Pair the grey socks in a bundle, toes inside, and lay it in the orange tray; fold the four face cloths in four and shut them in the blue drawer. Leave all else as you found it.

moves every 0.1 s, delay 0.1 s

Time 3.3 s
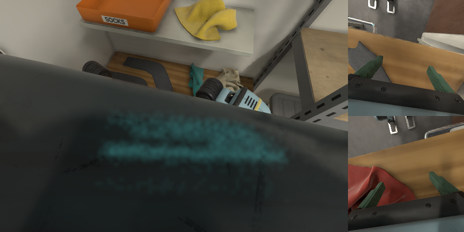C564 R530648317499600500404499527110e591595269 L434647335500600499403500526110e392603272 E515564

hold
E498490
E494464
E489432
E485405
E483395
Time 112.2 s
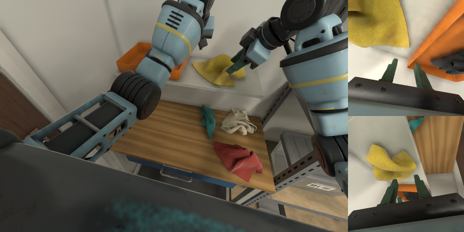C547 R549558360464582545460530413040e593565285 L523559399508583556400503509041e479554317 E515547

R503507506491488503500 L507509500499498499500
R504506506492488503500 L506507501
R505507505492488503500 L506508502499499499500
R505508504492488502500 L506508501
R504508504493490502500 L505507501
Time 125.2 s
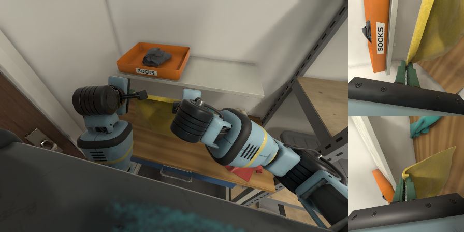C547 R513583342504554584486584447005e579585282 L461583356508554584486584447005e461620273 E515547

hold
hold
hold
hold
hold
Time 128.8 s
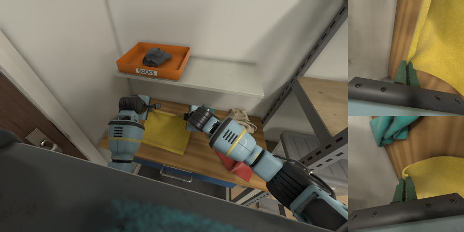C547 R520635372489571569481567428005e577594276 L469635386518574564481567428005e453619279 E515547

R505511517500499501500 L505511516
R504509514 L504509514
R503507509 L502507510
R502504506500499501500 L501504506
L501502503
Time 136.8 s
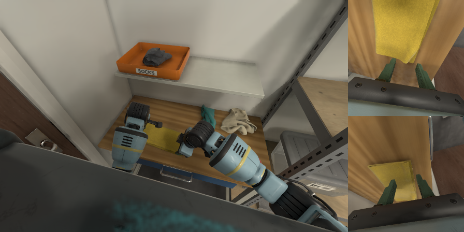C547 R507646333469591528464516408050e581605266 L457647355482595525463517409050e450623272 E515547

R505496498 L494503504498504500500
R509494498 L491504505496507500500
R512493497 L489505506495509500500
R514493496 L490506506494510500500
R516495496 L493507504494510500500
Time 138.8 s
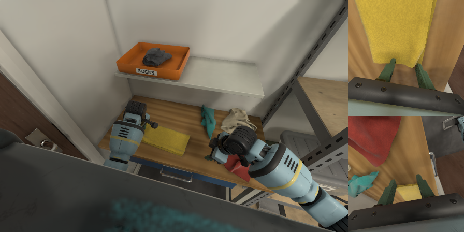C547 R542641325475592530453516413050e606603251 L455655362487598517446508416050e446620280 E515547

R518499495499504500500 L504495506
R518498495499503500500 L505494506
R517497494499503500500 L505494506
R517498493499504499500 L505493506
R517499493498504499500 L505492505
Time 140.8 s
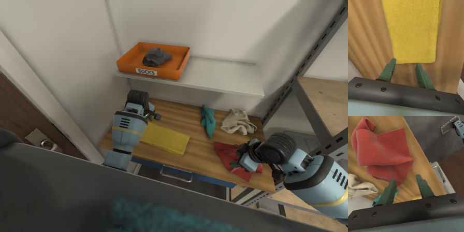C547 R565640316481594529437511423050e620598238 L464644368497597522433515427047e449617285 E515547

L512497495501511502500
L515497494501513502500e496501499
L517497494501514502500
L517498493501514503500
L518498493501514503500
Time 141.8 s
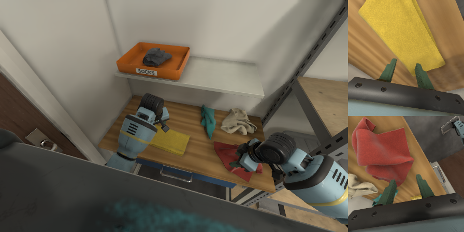C547 R565640316481594529437511423050e620598238 L483642361502596527405510471047e448618283 E515547

L520501492502514504500
L520502492502514504500
L520504492501513504500
L520505492501513504500
L521506492501514505500
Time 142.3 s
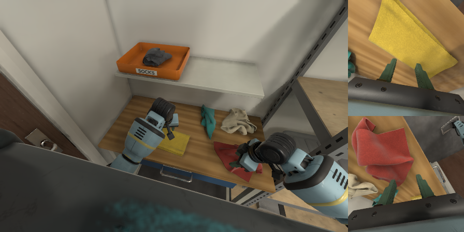C547 R565640316481594529437511423050e620598238 L494644356502596529400502497047e450618282 E515547

L521507492502514505500
L522508492502514504500
L522510491501514504500
L522509491501513505500
L520509492502512504500
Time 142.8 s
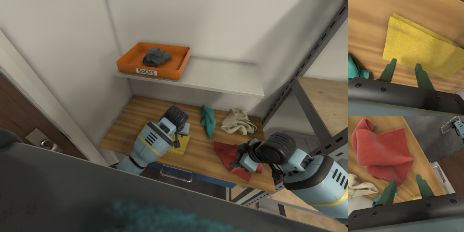C547 R565640316481594529437511423050e620598238 L506649351501595531403493524047e453617282 E515547

L517508494501510503500
L512507495500507502500
L508504497501505501500
L504502498
hold
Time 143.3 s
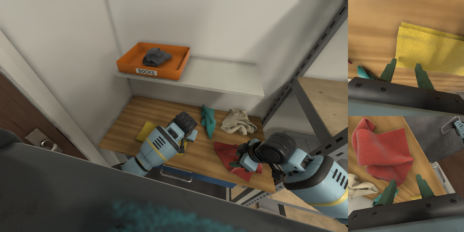C547 R565640316481594529437511423050e620598238 L512652349501594533407489536047e455617282 E515547

hold
L501502498
L502503497
L502505495
L502507495500501501500
L501509496
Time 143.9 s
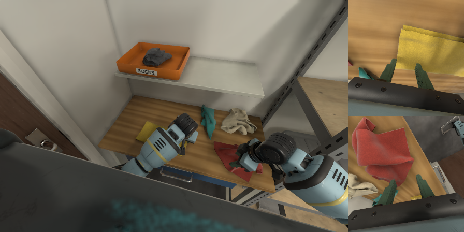C547 R565640316481594529437511423050e620598238 L513653348501594533407489536047e455618281 E515547

L500510498
L500510500
L500509500
L500507500
L500505500
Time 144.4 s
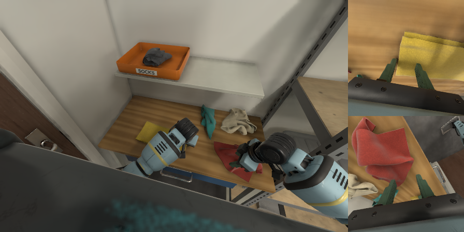C547 R565640316481594529437511423050e620598238 L513659347501594533408488536047e455619280 E515547

hold
hold
L500502500
L500503500
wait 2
L499503500499500500497
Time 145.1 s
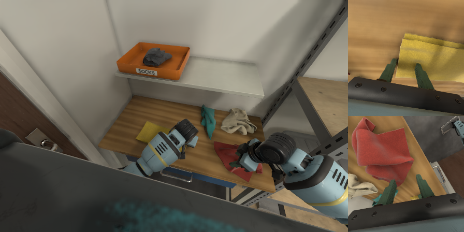C547 R565640316481594529437511423050e620598238 L513659347501594533408488536047e455619280 E515547

hold
L498502501500500501497
hold
L497502502501500501497
hold
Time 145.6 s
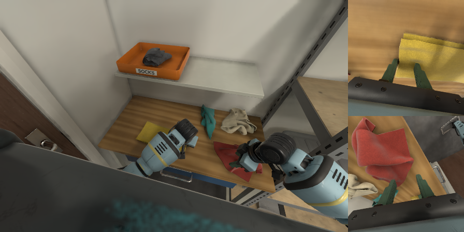C547 R565640316481594529437511423050e620598238 L513659347501594533408488537038e454619280 E515547

R500500500 L497502502500500501497
L496502502
L496502502500500501497
hold
L497502501501500501497
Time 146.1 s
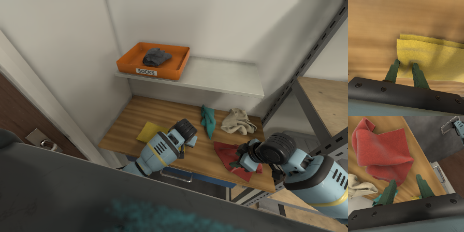C547 R565640316481594529437511423050e620598238 L512659347501594533408488537033e454619280 E515547

hold
L498502501500500501497
L497502501
L497502501500499501497
hold
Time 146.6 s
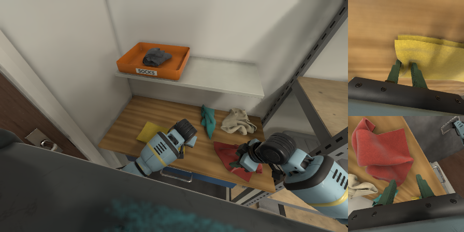C547 R565640316481594529437511423050e620598238 L511659348499594534408486536024e454619280 E515547

L498502501500500501497
hold
L498502501500500501497
hold
L498502501500500500497
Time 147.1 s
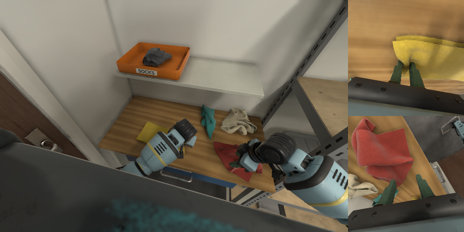C547 R565640316481594529437511423050e620598238 L510659348498594534408485536018e454619280 E515547

L497502501
L497502501500500501497
hold
L498503501500500501497
hold
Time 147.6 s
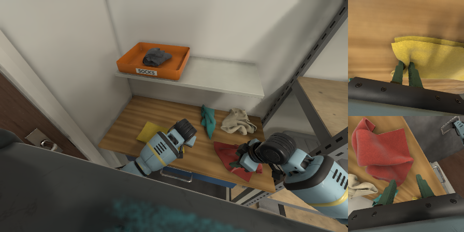C547 R565640316481594529437511423050e620598238 L509659348497594535408484536012e453619280 E515547

L498502500
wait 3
L499503500500500500497
L499503500500500500504
hold
L499503500499500500504
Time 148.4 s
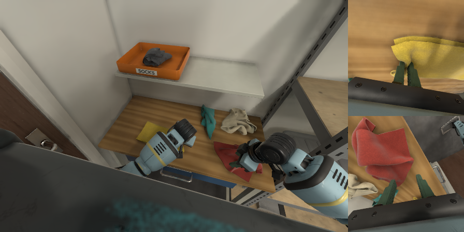C547 R565640316481594529437511423050e620598238 L509659349497594535408483536009e453619280 E515547

hold
hold
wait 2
L499500500
L499496500499500499500
L498491501499500497504
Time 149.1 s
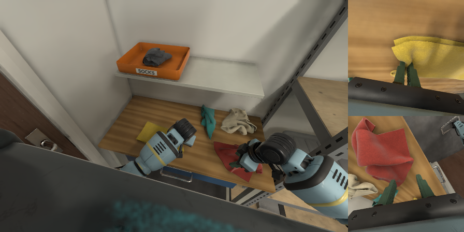C547 R565640316481594529437511423050e620598238 L509658348497594534408484536008e453619280 E515547

L498485501500500496500
L497482502500500496500
L495482502499501496500
L493481503499501495500
L491481504500500495500
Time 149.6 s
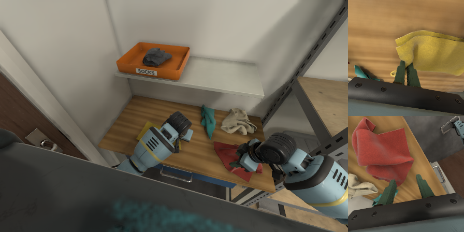C547 R565640316481594529437511423050e620598238 L507648350506594534407492537007e450619281 E515547

L489483504500500495500e488499504
L488485504499500495500
L487487506499500494500
L487490505498500494500
L485492506498500493500
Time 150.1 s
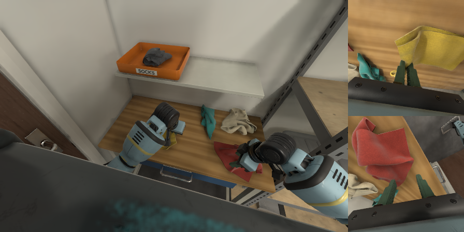C547 R565640316481594529437511423050e620598238 L500640352515593532407503537007e444618282 E515547

L483493507497500493500
L482494507497500493500
L482495507497500493500
L482498507497500493500
L482500507497500494500
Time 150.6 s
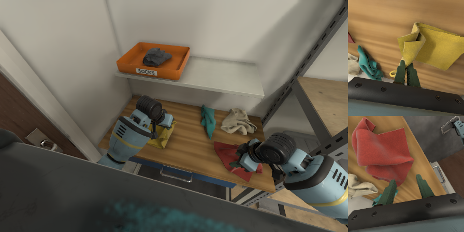C547 R565640316481594529437511423050e620598238 L490637356528592527408517536007e437618283 E515547

L482502507497500494500
L483504507497500494500
L483505507497500494500
L482506507497500494500
L483507507497500494500
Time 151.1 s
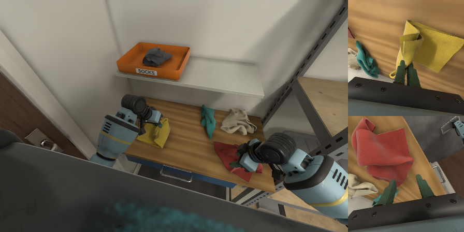C547 R565640316481594529437511423050e620598238 L480639360538590522411529535007e431618282 E515547

L484508507496500494500
L485510506496501494500
L486511506497501494500
L486513505497500495500
L486514505496500495500
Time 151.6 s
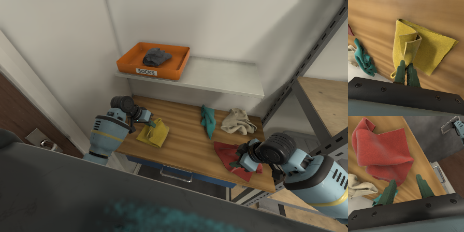C547 R565640316481594529437511423050e620598238 L472645363548586516415541533007e427617283 E515547

L488515505496501495500
L489515505496501495500
L490514504496501496500
L492511503496501496504
L495508502497501497500
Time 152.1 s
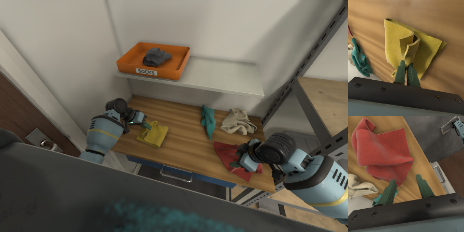C547 R565640316481594529437511423050e620598238 L466652366556582509420551531007e425615285 E515547

L497506501498501498500
L498503501
hold
hold
hold
hold
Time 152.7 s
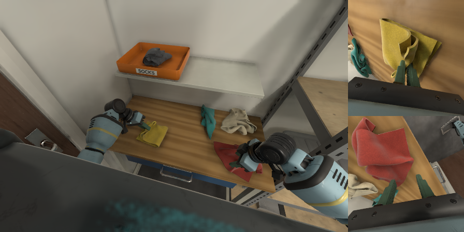C547 R565640316481594529437511423050e620598238 L465654366557582507421553531006e425615286 E515547

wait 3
L499500500
L498500501500500501500
L496501502501500502500
L495501502
L496500501500500501500
L497500501500500501500
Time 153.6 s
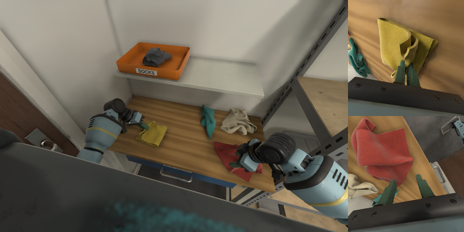C547 R565640316481594529437511423050e620598238 L463654367555583507420551532006e424614287 E515547

hold
hold
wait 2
L499500501501500502524
L497500501502500504500
L494499502504499507500
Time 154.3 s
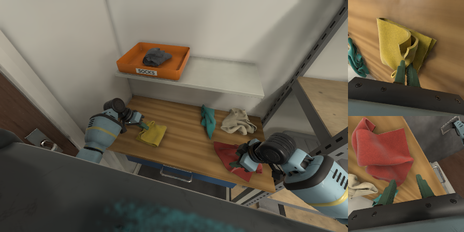C547 R565640316481594529437511423050e620598238 L463654367553584508419548532015e424614286 E515547

L491499504505499509500
L488499505505500510500
L487500505506500511500
L486500506506499512500
L485499506506499512500
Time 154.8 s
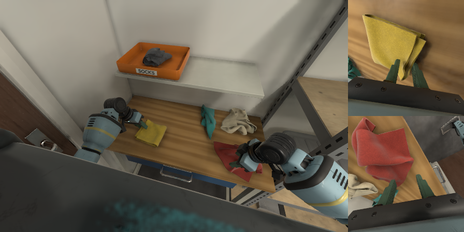C547 R565640316481594529437511423050e620598238 L457654369537591517411529535030e421614285 E515547

L485495506507500510500
L488493504506500508500
L492490503505499506500
L496488502505499505500
L499487500504500503500
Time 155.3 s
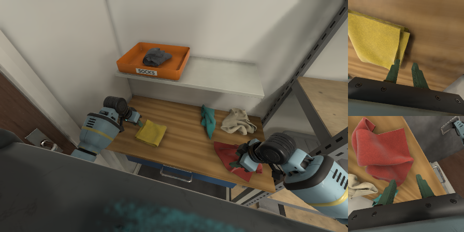C547 R565640316481594529437511423050e620598238 L451650372521594528407510536030e417614284 E515547

L501487499502500501500
L503488499502500501500
L504490499502500501500
L504493498
L504496498
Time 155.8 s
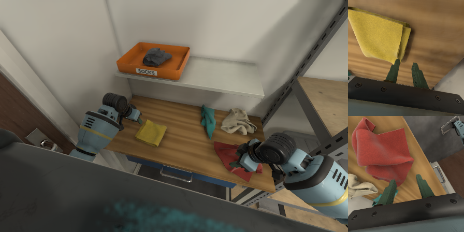C547 R565640316481594529437511423050e620598238 L452644371518593533407506537030e417614284 E515547

hold
L501499500
hold
hold
L501500499501498500530
L502500498501495501500
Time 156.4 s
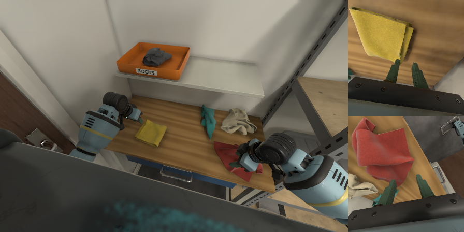C547 R565640316481594529437511423050e620598238 L452643371518593533407506536030e417614284 E515547

L504501497500492501500
L506501497500490501500
L506501497501488501500
L507502496501486501500
L508503496500486501500
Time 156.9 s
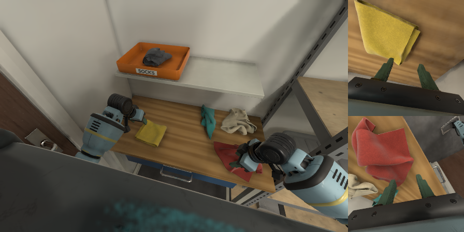C547 R565640316481594529437511423050e620598238 L455643369510593537402504519060e422617282 E515547

L508502497500486502500
L507502497501486502500
L508503497501486501500
L508504497501486501500
L508504497501486501500
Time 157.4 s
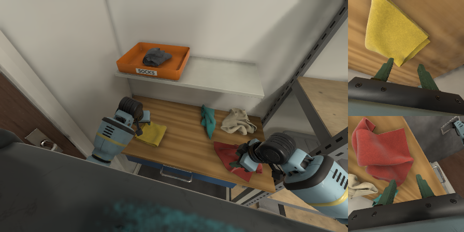C547 R565640316481594529437511423050e620598238 L460645368498592538400501491060e431619281 E515547

L509504497500486501500
L511504497500486501500
L512504498501486500500
L512505498501486500500
L511506498500487500500
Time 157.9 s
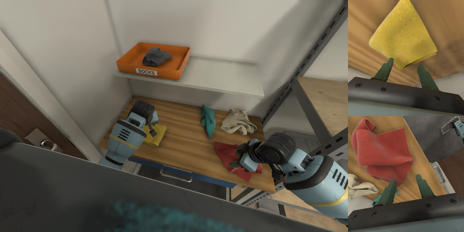C547 R565640316481594529437511423050e620598238 L465647366486592537406500465060e441620280 E515547

L509508498500487500500
L506509498501486500500
L504510499501487501500
L502512500
L501513500500498500500
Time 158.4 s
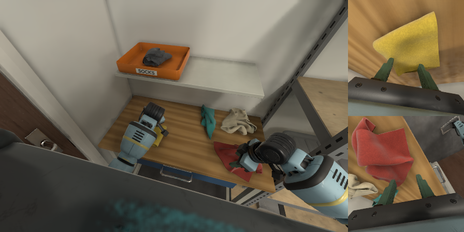C547 R565640316481594529437511423050e620598238 L469652365477591533418500443060e448619280 E515547

L500512499
L500508500
L500505500
hold
hold
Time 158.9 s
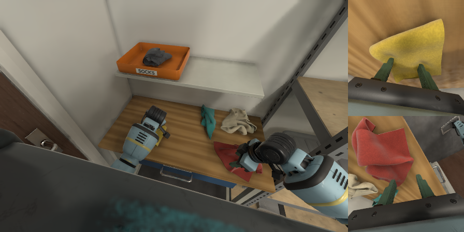C547 R565640316481594529437511423050e620598238 L469657365476591533418500443060e448620279 E515547

L497501500
L493502501
L488502502
L484502503
L480502503
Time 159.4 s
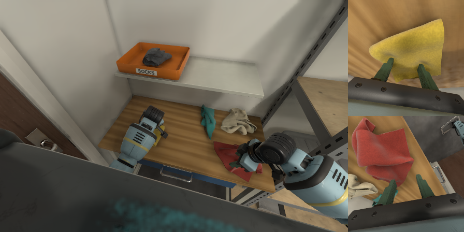C547 R565640316481594529437511423050e620598238 L465657366477591533418500443060e446620279 E515547

L479502503
L478502503
L478502503
L479502503
L478502503
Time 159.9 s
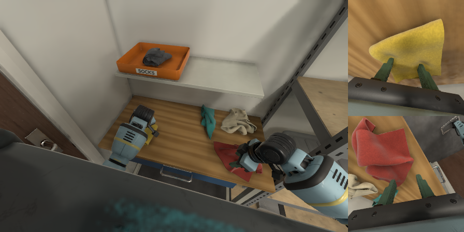C547 R565640316481594529437511423050e620598238 L454657368477591533418500443060e440620279 E515547

L478502503
L478502504
L478502504
L479502503
L478502502
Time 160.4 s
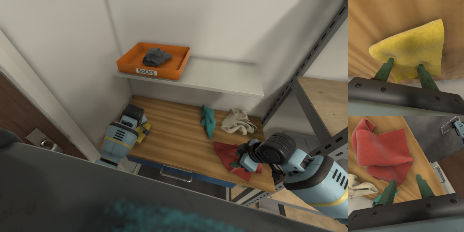C547 R565640316481594529437511423050e620598238 L443657369477591533418500443060e434620279 E515547

L478503502
L478502503
L478502503
L481503503
L483502502
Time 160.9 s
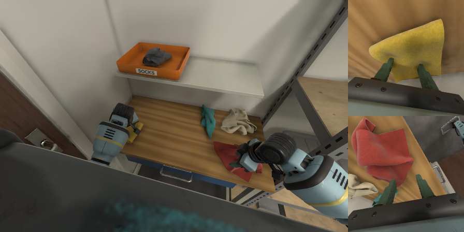C547 R565640316481594529437511423050e620598238 L433657371477591534418500443060e428620279 E515547

L488502501
L492502501
hold
L497502500
hold
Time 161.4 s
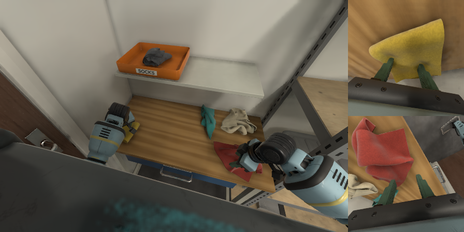C547 R565640316481594529437511423050e620598238 L429657371477591534418500443060e427619279 E515547

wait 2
Le491497502
Le479494504
Le474491506
L499503500e473489507
Le474487508
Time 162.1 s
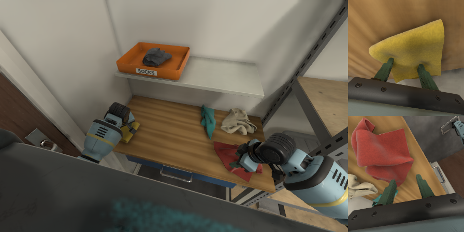C547 R565640316481594529437511423050e620598238 L429656371476591534418500443060e417616281 E515547

Le475486508
Le476484509
Le478483509
Le480483509
L498503500e480482510
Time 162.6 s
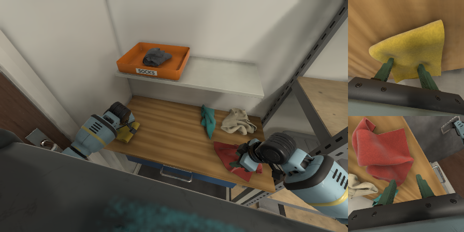C547 R565640316481594529437511423050e620599238 L430657371477591534418500443060e406608286 E515547

L501501501
hold
hold
L497503502500500500500
hold
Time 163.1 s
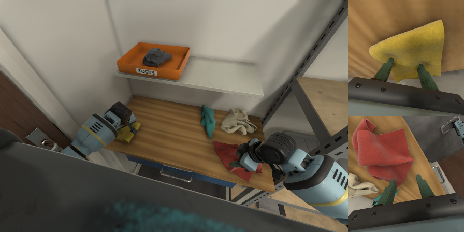C547 R565640316481594529437511423050e620598238 L431657371477591534418500443060e406608286 E515547

R499502501 L499501501
Le504503499
hold
Le507506497
hold
